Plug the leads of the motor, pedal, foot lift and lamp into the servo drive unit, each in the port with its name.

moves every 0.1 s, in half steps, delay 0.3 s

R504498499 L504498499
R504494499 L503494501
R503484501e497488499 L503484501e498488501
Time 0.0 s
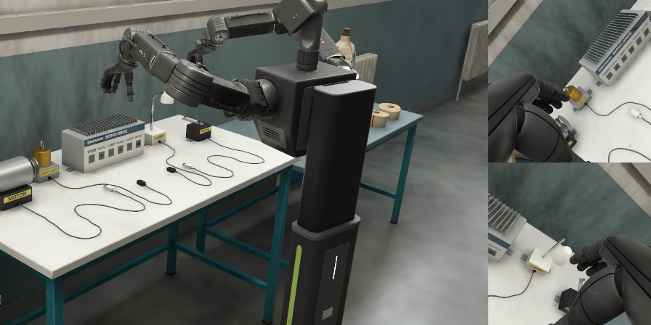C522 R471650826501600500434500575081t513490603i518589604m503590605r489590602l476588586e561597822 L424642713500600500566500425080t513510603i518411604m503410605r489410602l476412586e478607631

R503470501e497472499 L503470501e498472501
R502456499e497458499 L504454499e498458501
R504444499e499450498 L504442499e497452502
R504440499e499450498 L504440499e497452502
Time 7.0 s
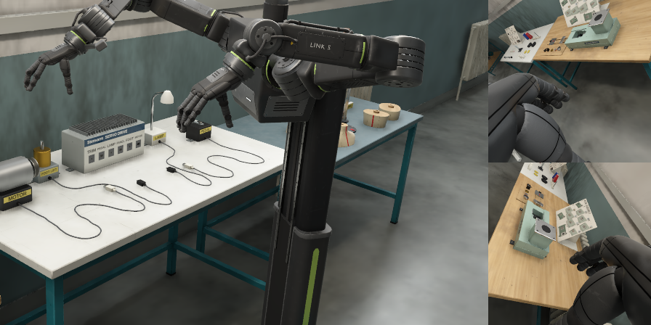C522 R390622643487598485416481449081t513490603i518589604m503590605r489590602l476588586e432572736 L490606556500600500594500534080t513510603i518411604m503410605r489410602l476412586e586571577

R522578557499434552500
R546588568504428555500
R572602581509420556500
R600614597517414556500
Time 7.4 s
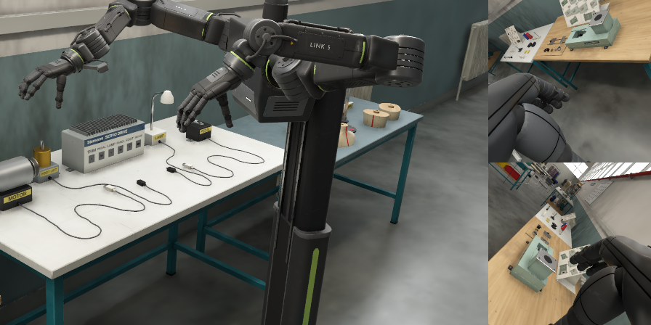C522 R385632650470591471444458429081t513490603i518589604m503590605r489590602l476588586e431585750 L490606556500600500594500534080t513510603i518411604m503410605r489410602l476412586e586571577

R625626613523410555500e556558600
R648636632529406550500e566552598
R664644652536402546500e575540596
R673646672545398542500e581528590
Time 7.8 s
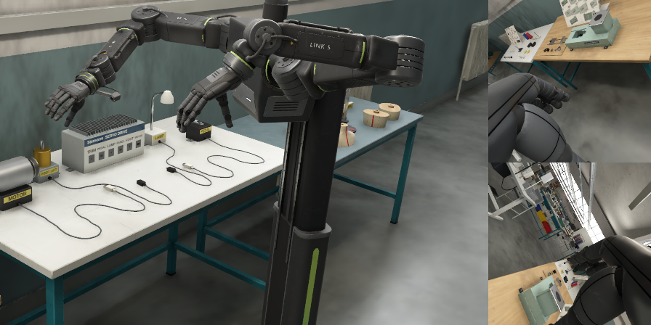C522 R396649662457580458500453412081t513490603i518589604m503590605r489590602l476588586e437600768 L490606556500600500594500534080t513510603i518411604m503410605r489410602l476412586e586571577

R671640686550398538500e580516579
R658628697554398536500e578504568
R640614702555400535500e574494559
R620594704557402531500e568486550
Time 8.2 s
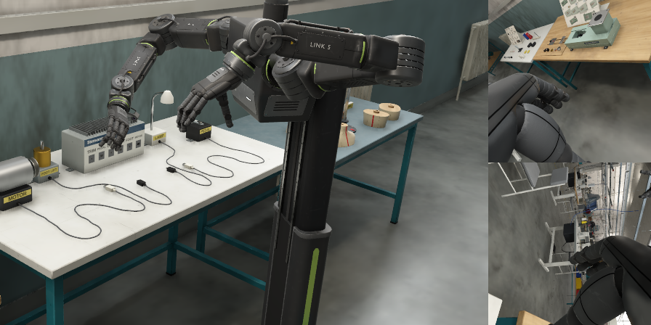C522 R428677691462577449568486428081t513490603i518589604m503590605r489590602l476588586e454609790 L490606556500600500594500534080t513510603i518411604m503410605r489410602l476412586e585571577

R600574703558404528500
R582554698557410524500
R565534691557414519500
R550516679556422515500
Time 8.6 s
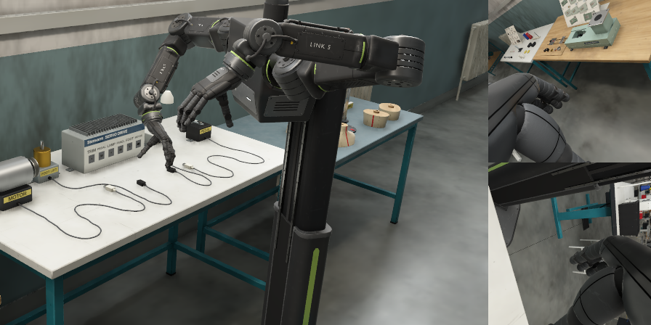C522 R452696722473585455595517474081t513490603i518589604m503590605r489590602l476588586e465607798 L490606556500600500594500534080t513510603i518411604m503410605r489410602l476412586e585571576

R537498664556430511500
R524486646552438508500e532468515 Le500498500
R515478625548444506500
R508474604542452505500
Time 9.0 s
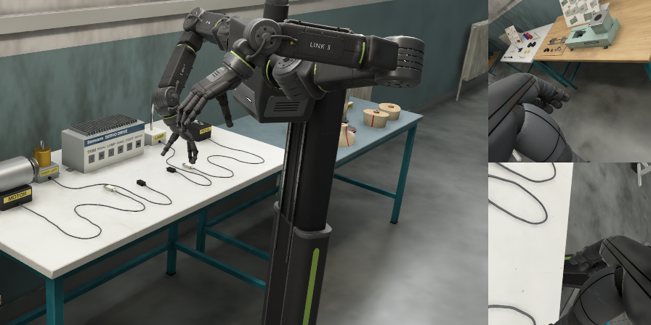C522 R465704757481594473589528535081t513490603i518589604m503590605r489590602l476588586e476602804 L490606557500600500594500534080t513510603i518411604m503410605r489410602l476412586e585572576

R503472583535462505500
R500474563528470502500
R500480546521480503500
R499488527513488501500
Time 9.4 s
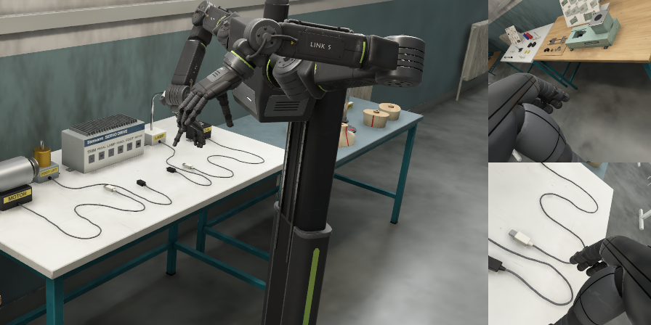C522 R470701782483598495569516571081t513490603i518589604m503590605r489590602l476588586e482597806 L490606557500600500594500534080t513510603i518411604m503410605r489410602l476412586e585571576

hold
R501498504503498501500
hold
hold
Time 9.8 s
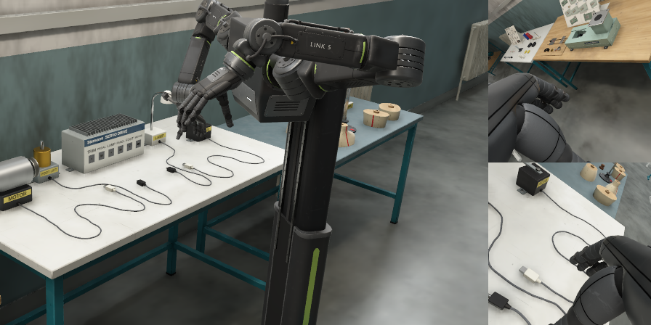C522 R470697792482598506557506582081t513490603i518589604m503590605r489590602l476588586e484594807 L490606557500600500594500534080t513510603i518411604m503410605r489410602l476412586e585571576

hold
R495520503t500505501i500495501m500494500r500494500l500496502
R487544506503500501500t500511501i500489501m500489500r500489500l500492504
R481572511504500499500i500488501m500488500r500488500l500492504
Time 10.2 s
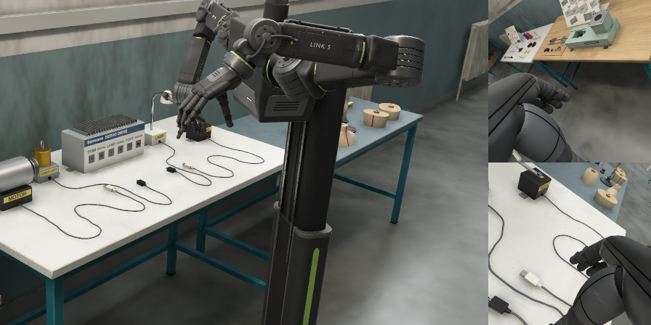C522 R470697792482598507557505582081t513490603i518589604m503590605r489590602l476588586e484594807 L490606557500600500594500534080t513510603i518411604m503410605r489410602l476412586e585571576

R476590514506500498500t500512500i500488500m500488500r500488500l500494503
R472600516506500498500t500512500i500489500m500488500r500488500l501493503
R472596516t500513500i500489500m500488500r500488500l501491502
R477582513504498499500t500508500r500492500l500491501
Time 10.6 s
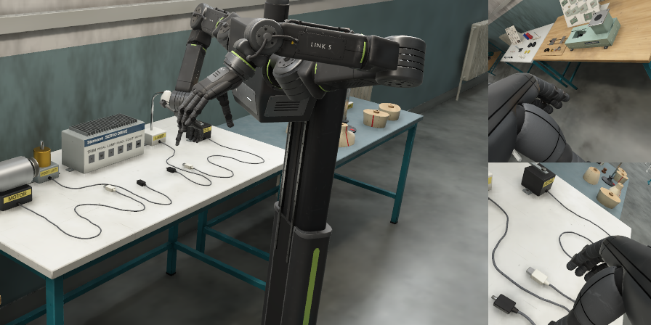C522 R467708794482598509557503582063t513501604i518576606m503577605r490577602l476580590e477602804 L490606556500600500594500534080t513510603i518411604m503410605r489410602l476412586e585571576

R485562510t500506500i500498500m500499500r500495500l500491500
R493536505t499500500i500498500m500498500r500498500l499500500
Rt500503500i500496500m500496500r500497500l500497500
Rt500501500i500498500m500499500l500496500
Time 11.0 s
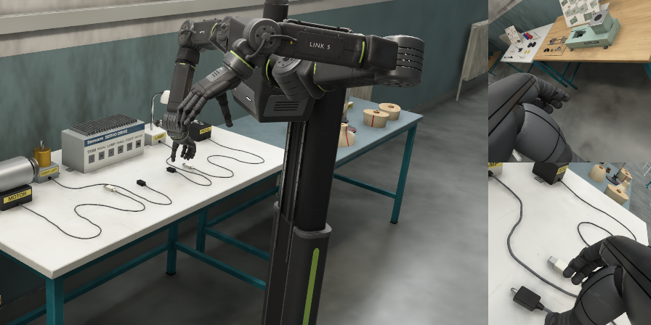C522 R462722796483598511556501583041t513512604i518566606m503566605r490566602l477570592e471612800 L490606557500600500594500534080t513510603i518411604m503410605r489410602l476412586e585571576

Rt501510499i500495499m500498499
Rt501500500i500499500m500499500l500499500
R499500503t500506499i500495499m500497499l500499500
R490510510t499500500i500499500m500500501
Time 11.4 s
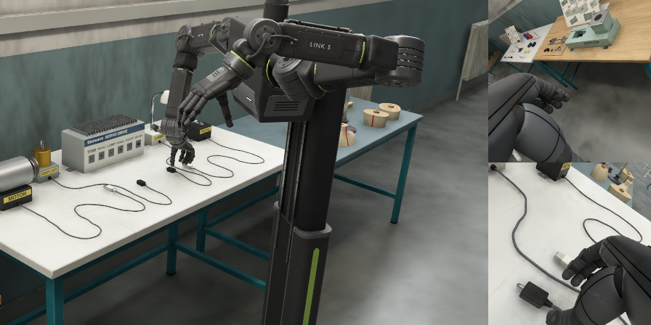C522 R462726797482598512556500583036t512515605i518563606m503564605r490563602l477565592e469616798 L490606556500600500594500534080t513510603i518411604m503410605r489410602l476412586e585571576

R480520516t500499500i500501500m500499500
R475530520
R477534516m500499500
R485530513
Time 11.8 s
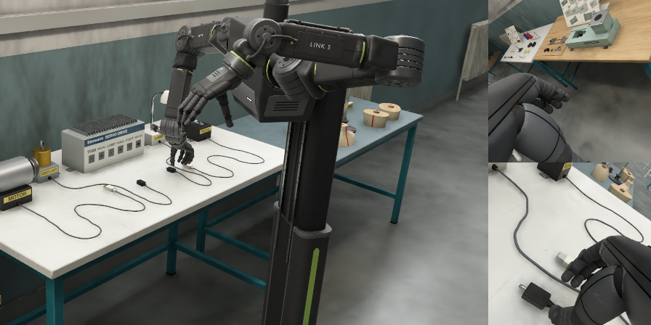C522 R461727798482598512556500583029t513519604i518560605m503563605r490563602l477564592e469617798 L490606556500600500594500534080t513510603i518411604m503410605r489410602l476412586e585571576

R493524505500500500500
R499514503
hold
hold
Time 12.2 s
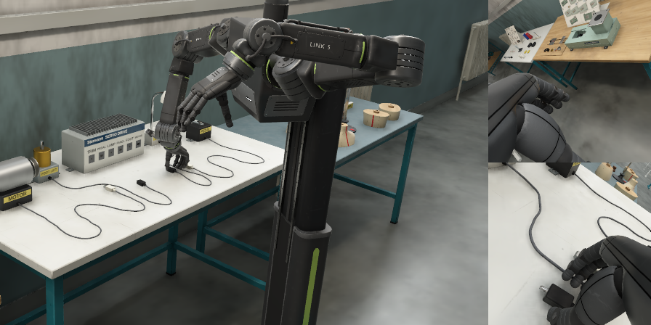C522 R457732800483598512556500583032t513517604i518562605m503562605r490563602l477564592e467621795 L490606557500600500594500534080t513510603i518411604m503410605r489410602l476412586e585571576

hold
Rt500504500i500495500m500495500r500495500l500496500
hold
Rt500504500m500495500r500495500l500495500
Rt500504500i500495500m500495500r500495500l500495500
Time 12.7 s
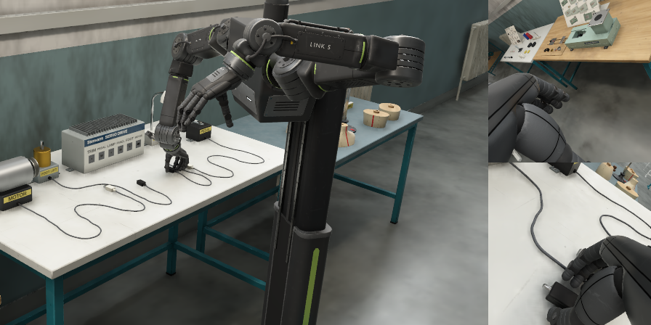C522 R457734801483598512556500583032t513517604i518562605m503562605r490563602l477564592e466622795 L490606556500600500594500534080t513510603i518411604m503410605r489410602l476412586e585571576

Ri500495500m500495500r500495500l500495500
Rt499503500m500495500r500495500l500495500
Rt499504500i500495500m500495500r500495500l500495500
Ri500495500m500495500r500495500l500494500
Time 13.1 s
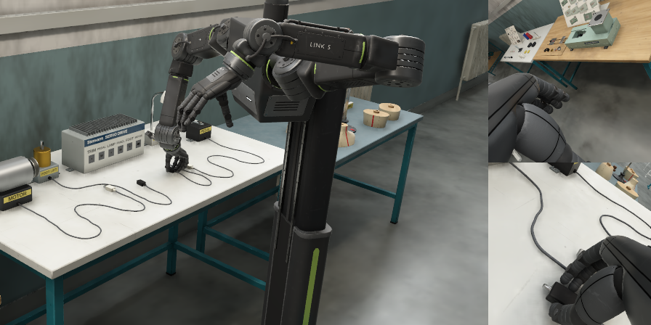C522 R457734801483598512556500583019t513522604i518555605m504554605r490555602l477557592e466622795 L490606556500600500594500534080t513510603i518411604m503410605r489410602l476412586e585571576

Rt500499500i500495500m500500499r500496500
Rt501506499i500498499m500498499r500495500l500496500
Rt501514496i500495498m500497498
Rt502520493i500493496m500495498
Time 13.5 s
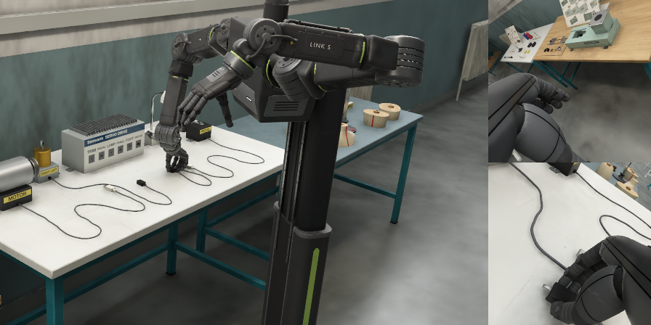C522 R457734801483598512556500583015t512523605i518551606m503551606r490550602l477551592e466622795 L490606556500600500594500534080t513510603i518411604m503410605r489410602l476412586e585571576

R496488501t502518494
R487464499i499490497m500493498r500498500l500498500
R463446492502500499500t501516495i499489497r500496498
R432442478
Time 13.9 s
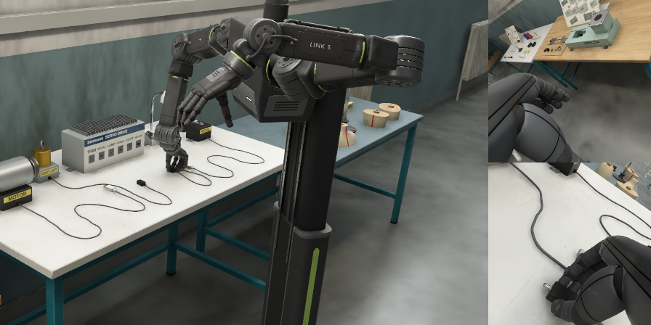C522 R456733801483598512556500583013t513526604i518552605m503552605r490546603l477548592e466622795 L490606556500600500594500534080t513510603i518411604m503410605r489410602l476412586e585571576

R403450467503500498500m501493497r500497499
R386460461503500498500
R380470466503500498500
R380482473503500498500t499517494r501500500
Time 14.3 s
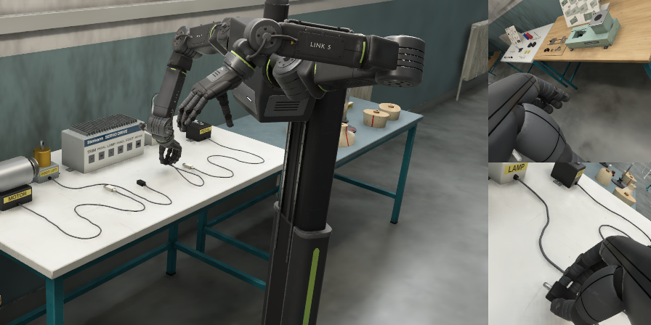C522 R448725798483598512556499583013t514525604i518551606m503550606r489544602l476546592e467617796 L490606557500600500594500534080t513510603i518411604m503410605r489410602l476412586e585571576

R391490485503500498500e453522452
R412496492e457518454
R440498497e470510467
Re483504482
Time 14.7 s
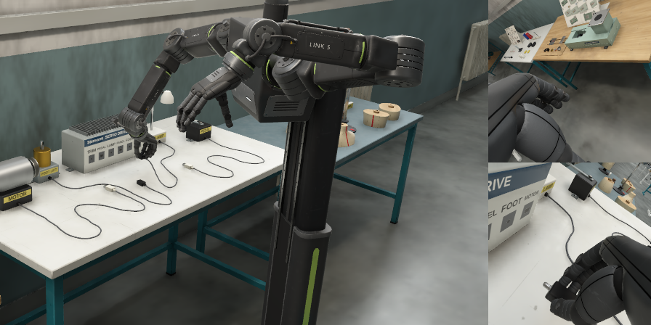C522 R427720793485598514556496583013t514525604i518551606m504550605r490544602l476546592e460619791 L490606556500600500594500534080t513510603i518411604m503410605r489410602l476412586e585571576

R491498501r500498499
hold
hold
hold
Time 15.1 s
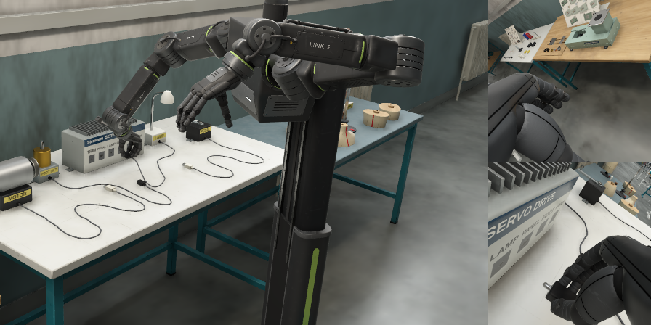C522 R416720793486598515556495583013t513525604i518551606m504550605r490545602l476546592e454622785 L490606556500600500594500534080t513510603i518411604m503410605r489410602l476412586e585571577

R488506508500498500500
R475512517500496500500
R465516526
R461514531499496498500
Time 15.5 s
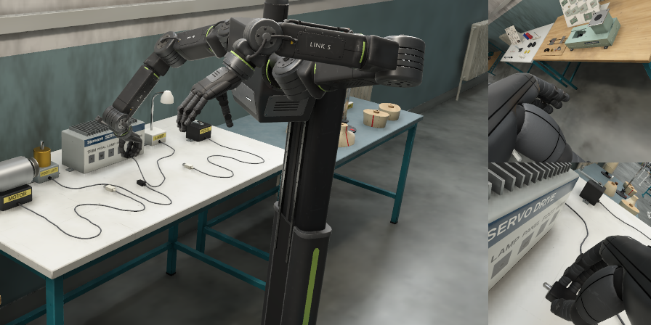C522 R416720793486598515556496583013t513525604i518551606m504550605r490545602l476546592e454622785 L490606557500600500594500534080t513510603i518411604m503410605r489410602l476412586e585571577

R463510528
R468504524
R475500520
R481498515
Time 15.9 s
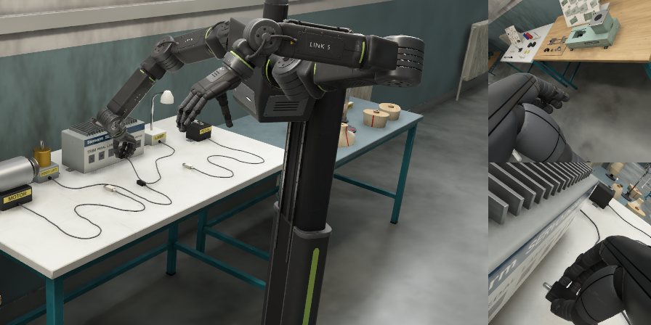C522 R410723797486598514554495584013t513525604i518551606m504550605r490545602l476546592e452625781 L490606556500600500594500534080t513510603i518411604m503410605r489410602l476412586e585571576

R490498510
hold
hold
hold
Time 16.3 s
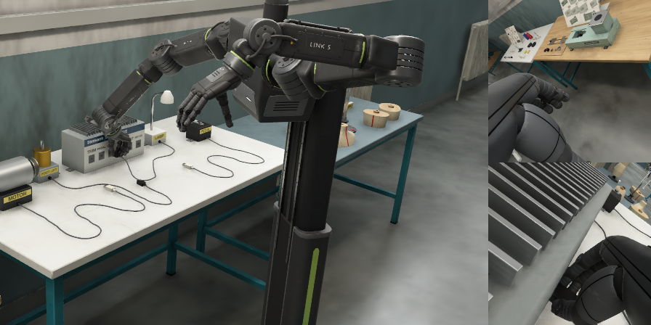C522 R406723801487598514554495584013t512525604i518551606m504551605r490545602l476546592e450627778 L490606556500600500594500534080t513510603i518411604m503410605r489410602l476412586e585571577

R495500503
R493500505
R489500505
R487500506
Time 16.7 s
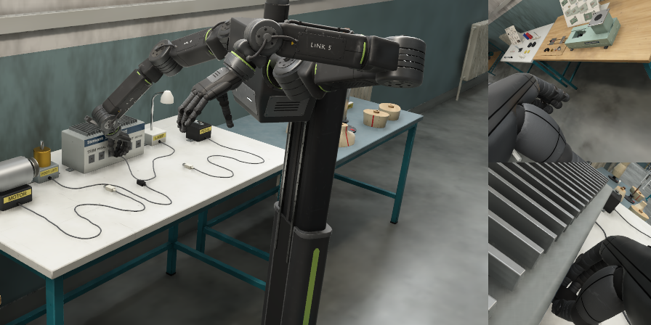C522 R405723801487598514554495584013t512525604i517551605m504551605r490545602l476546592e450627778 L490606556500600500594500534080t513510603i518411604m503410605r489410602l476412586e585571576

R483500507
R481500508
R481500511
hold
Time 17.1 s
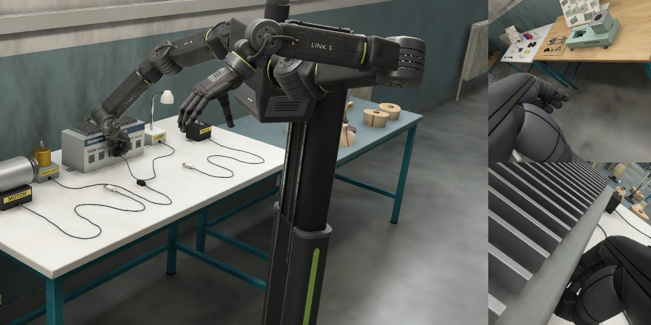C522 R405723801487598514554495584013t511526604i517551606m504551606r489545602l476546592e450628777 L491606556500600500594500534080t513510603i518411604m503410605r489410602l476412586e585571576

R487500506t503517494m500494497
hold
R487500506499498503500
hold
